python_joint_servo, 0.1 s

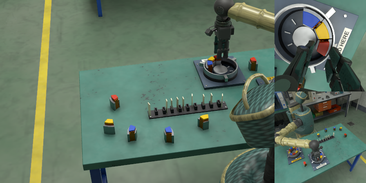R joints 125 56 63 83 109 96 -41, 790 -476 93, 0 0 -100, 90 -44 0, 35. Torso joints 403. Base. Camera -492 737 1234, 68 -40 -61, -54 -84 -6
arm.servo_j([2.190, 0.973, 1.107, 1.445, 1.895, 1.677, -0.710])
arm.gripper.move(0.035)
torso.move(0.403)
base.move(0.000, 0.000, 0.000)

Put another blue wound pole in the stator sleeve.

arm.servo_j([2.231, 0.955, 1.114, 1.459, 1.921, 1.714, -0.647])
